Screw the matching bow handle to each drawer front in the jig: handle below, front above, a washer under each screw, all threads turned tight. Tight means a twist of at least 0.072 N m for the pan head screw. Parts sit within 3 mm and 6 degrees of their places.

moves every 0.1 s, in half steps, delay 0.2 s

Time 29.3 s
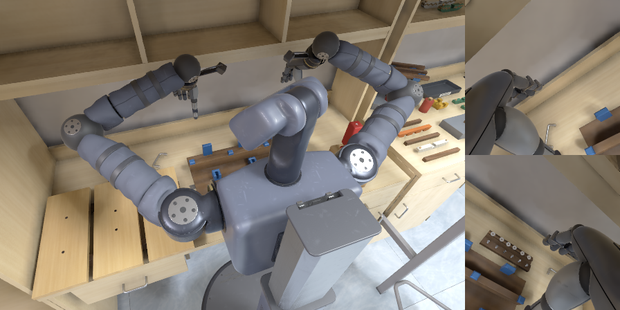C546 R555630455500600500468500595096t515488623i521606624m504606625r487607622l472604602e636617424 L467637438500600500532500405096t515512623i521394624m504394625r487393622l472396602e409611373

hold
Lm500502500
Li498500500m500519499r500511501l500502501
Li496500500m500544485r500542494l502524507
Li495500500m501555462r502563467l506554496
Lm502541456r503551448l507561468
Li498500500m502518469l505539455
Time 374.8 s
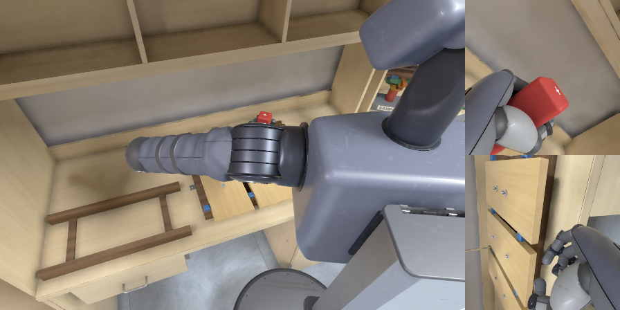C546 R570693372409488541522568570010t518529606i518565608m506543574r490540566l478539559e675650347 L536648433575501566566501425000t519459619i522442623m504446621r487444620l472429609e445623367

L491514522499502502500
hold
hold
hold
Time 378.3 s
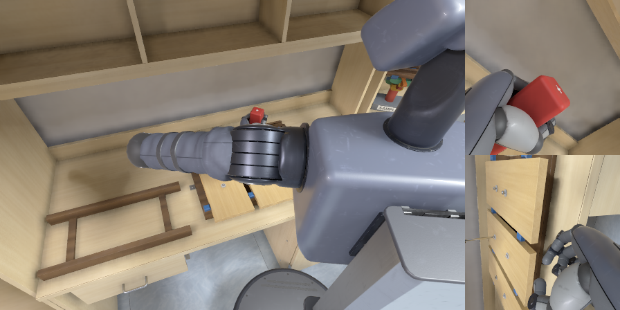C546 R570693371409488541522568570010t518529606i518565608m506543574r490540566l478539559e675650347 L532654445577502563563502423000t521459619i522442623m504446621r488444621l473429609e446622369

Lr500503499
hold
hold
Lr500500501
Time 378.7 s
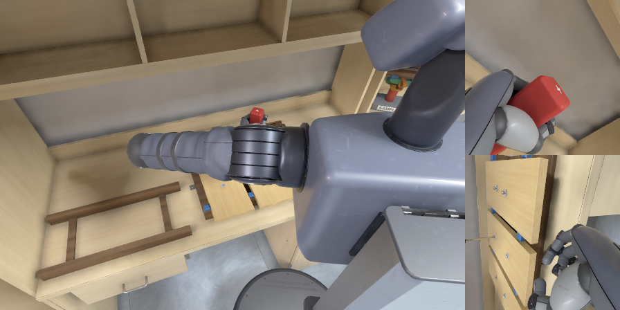C546 R570693371409488541522568570010t518529606i518565608m506543574r490540566l478539559e675650347 L532655445577502563563502422000t521459619i522442623m504446621r488444620l473429609e446622369

hold
Lr500498501
hold
hold
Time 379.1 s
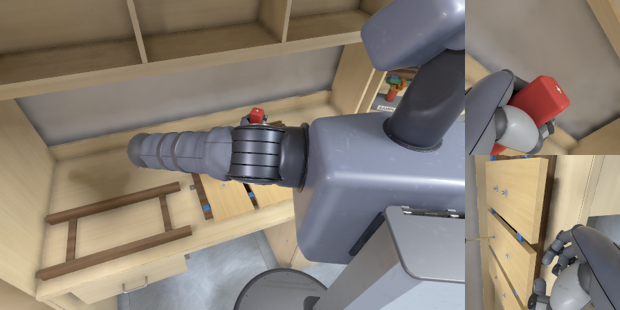C546 R570693371409488541522568570010t518529606i518565608m506543574r490540566l478539559e675650347 L532655444577502563563502423000t521459619i522442623m504446621r488444621l473429609e446622369

hold
hold
hold
hold
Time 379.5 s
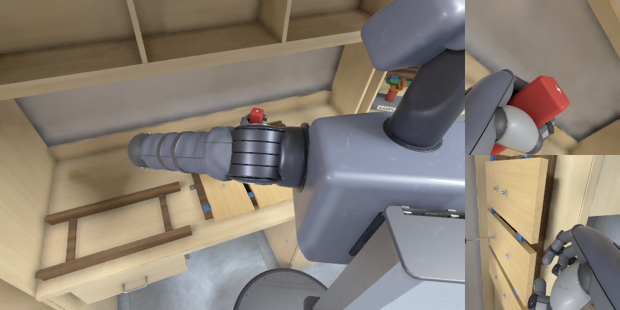C546 R570693371409488541522568570010t518529606i518565608m506543574r490540566l478539559e675650347 L532655445577501564564502423000t521459619i522442623m504446621r488443621l473429609e447623369

hold
hold
L499508498499502498500
L499500498499500498500
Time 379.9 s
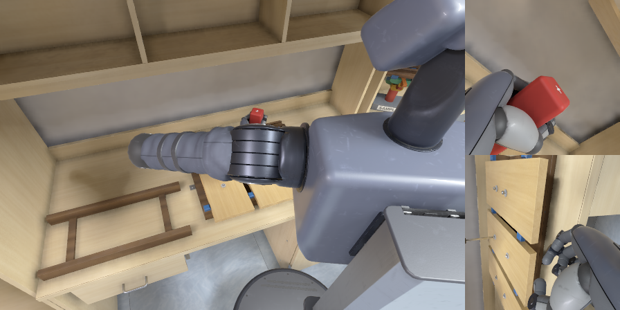C546 R570693371409488541522568570010t518529606i518565608m506543574r490540566l478539559e675650347 L532655445576502565565502424000t521459619i522442623m504446621r488443621l473429609e447623369

L498496499501498498500
L498492499501496498500
L498490499500492500500
L500484500500492500500
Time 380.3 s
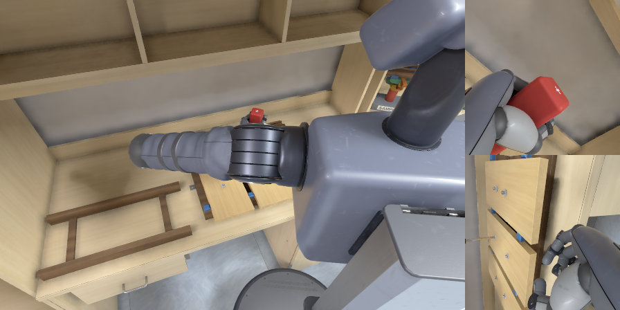C546 R570693372409488541522568570010t518529606i518565608m506543574r490540566l478539559e675650347 L532655445574501567567501426000t519459619i522442623m504446621r488442621l472429609e447624370

L504470499
L511460497
L542470491499502502500e515506521
L576486483499506502500e538528534
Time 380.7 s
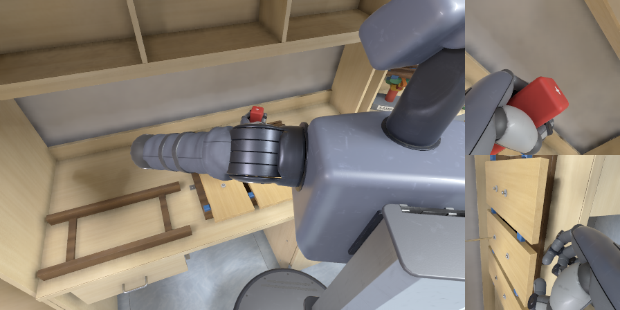C546 R570693372409488541522568570010t518529606i518565608m506543574r490540566l478539559e675650347 L532651445571501571571501429000t519459619i522442623m504446621r488442621l472429609e448624370

L600498477500508500500e557548540
L607500475500506500500t503477489l500503500e567554540
L610500474500506500500e576554539
L608500473498508499500e579548536
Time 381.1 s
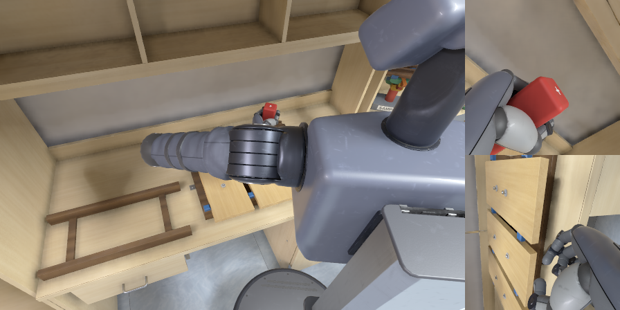C546 R570693372409488541522568570010t518529606i518565608m506543574r490540566l478539559e675650347 L545647442573501568568501427000t519459619i522442623m504446621r488442621l472429609e454629376

L603500476498508501500e581544530
L594502479499506502500e576538524
L572508483500506500500e560528515
L543516488e538520505
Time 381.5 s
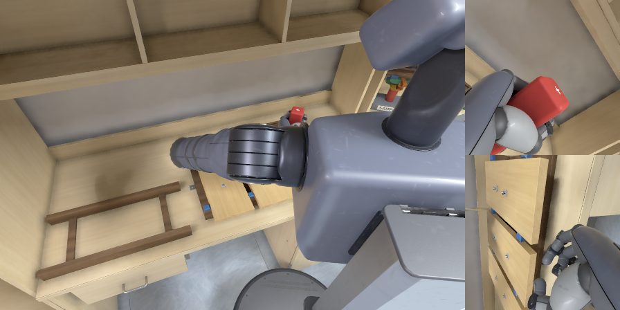C546 R570693372409488541522568570010t518529606i518565608m506543574r490540566l478539559e675650347 L571648436577501564564501423000t519459619i522442623m504446621r488442621l472429609e475642384

L519512493e518510501
hold
hold
hold
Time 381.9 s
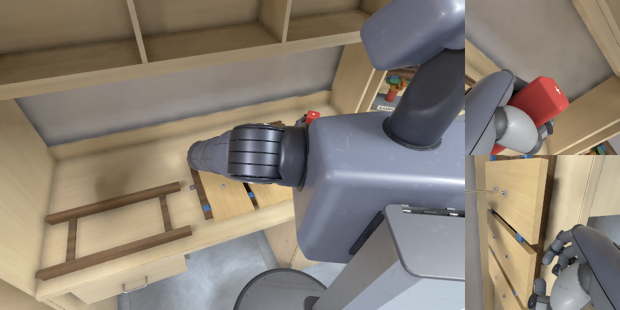C546 R570693372409488541522568570010t518529606i518565608m506543574r490540566l478539559e675650347 L579650434578500563563501422000t519459619i522442623m504446621r488442621l472429609e480645385

L500508500499500502500
L498518499
L499520498
L499514498
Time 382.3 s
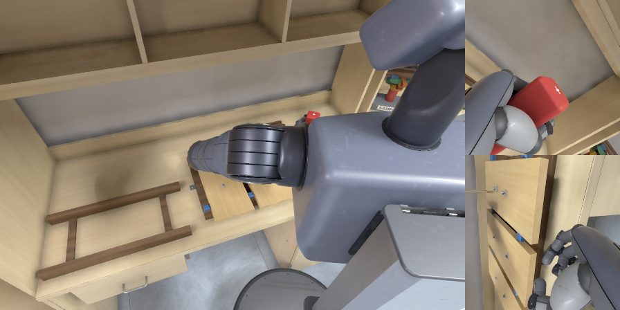C546 R570693372409488541522568570010t518529606i518565608m506543574r490540566l478539559e675650347 L579651434578501563563501422000t519459619i522442623m504446621r488442621l472429609e480645385

L500510500
L500512500499500502500
L500516500
L498518499
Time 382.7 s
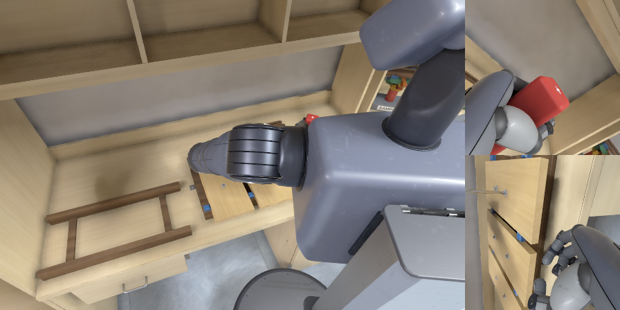C546 R570693372409488541522568570010t518529606i518565608m506543574r490540566l478539559e675650347 L579653434578501563563501422000t520459619i522442623m504446621r488442621l472429609e481646384

L498520499
hold
L498520499
Lt498477489l500503500
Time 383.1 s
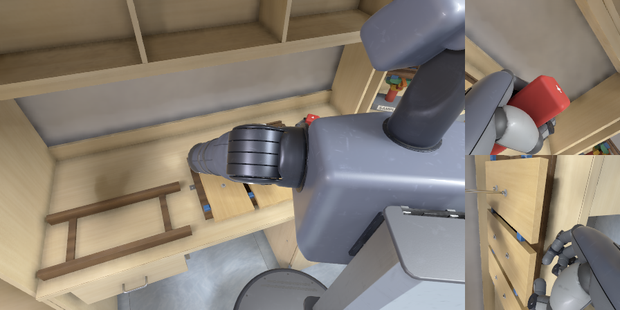C546 R570693371409488541522568570010t518529606i518565608m506543574r490540566l478539559e675650347 L579654434578501563563502422000t522459619i522442623m504446621r488442621l473429609e481646384

L498522499
hold
L498522501
L498524501
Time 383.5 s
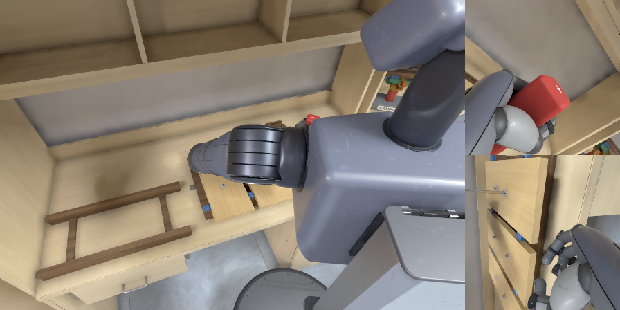C546 R570693371409488541522568570010t518529606i518565608m506543574r490540566l478539559e675650347 L579654434578502563563503422000t521459619i522442623m504446621r488442621l473430609e481646384

hold
hold
hold
hold
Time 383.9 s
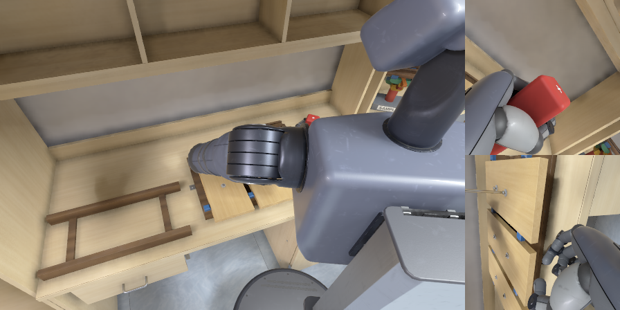C546 R570693371409488541522568570010t518529606i518565608m506543574r490540566l478539559e675650347 L579654434578502563563503422000t521459619i522442623m504446621r488442621l473430609e481646384

hold
hold
hold
hold
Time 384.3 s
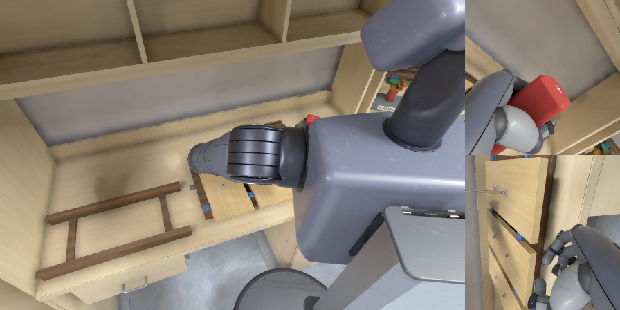C546 R570693371409488541522568570010t518529606i518565608m506543574r490540566l478539559e675650347 L579654434578502563563502422000t521459619i522442623m504446621r488442621l473430609e481646384

hold
hold
hold
hold
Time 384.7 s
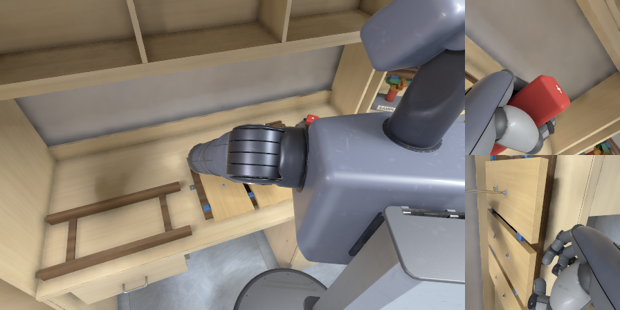C546 R570693371409488541522568570010t518529606i518565608m506543574r490540566l478539559e675650347 L579655434578502563563502422000t521459619i522442623m504446621r488442621l473430609e481646384

hold
hold
L498518499
hold
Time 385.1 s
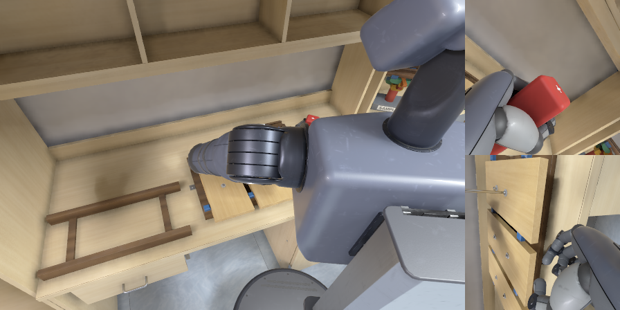C546 R570693371409488541522568570010t518529606i518565608m506543574r490540566l478539559e675650347 L579655434578502563563502422000t521459619i522442623m504446621r488442621l473430609e481646384

hold
hold
hold
hold
